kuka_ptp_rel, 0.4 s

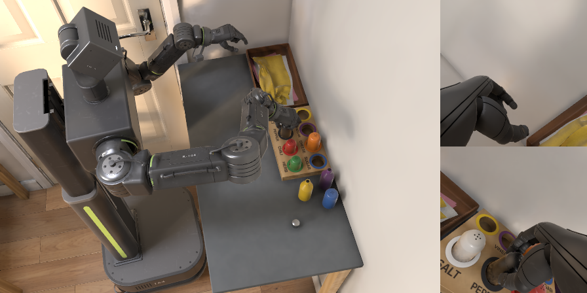R joints 95 14 -116 90 50 -65 99, 592 -12 73, 7 -1 -100, 99 -10 7, 28, tips 12 17 104, 20 55 105, 5 59 105, -9 36 47, -18 35 43. L joints 5 23 8 138 19 -67 11, 508 267 196, 62 -2 -79, -79 3 -62, 17, tips 12 -19 105, 13 -61 106, 5 -36 62, -8 -34 55, -18 -33 50. Torso joints 685. Base. Camera 257 -789 1311, 7 52 -85, 97 -23 -6

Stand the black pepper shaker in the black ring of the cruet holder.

R: PTP_REL {A1 -0.58, A2 -0.60, A3 -1.32, A4 -0.67, A5 -0.71, A6 1.04, A7 1.16}
R: GRIP(13.1)
L: PTP_REL {A1 -0.22, A2 -0.07, A3 -0.01, A4 -0.07, A5 -0.07, A6 0.27, A7 -0.07}
L: GRIP(17.4)
SET_torso({t1 1.3})
